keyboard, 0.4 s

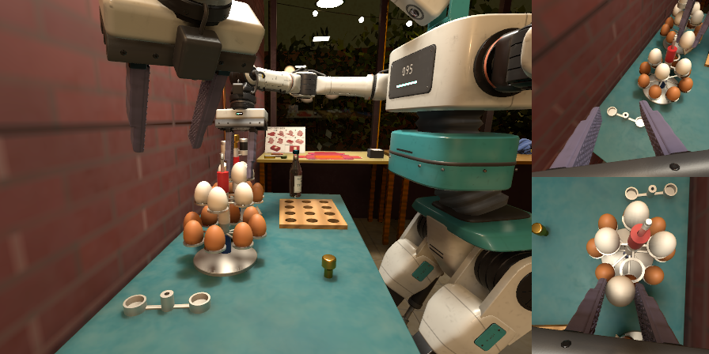R -69 141 702, -4 97 -25, -98 1 20, 43. L -123 23 351, -38 71 60, 85 0 53, 59. Base. Camera 339, 0 21 98, 100 1 0

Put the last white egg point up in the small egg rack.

R> a22 f14 s26 e1 x3
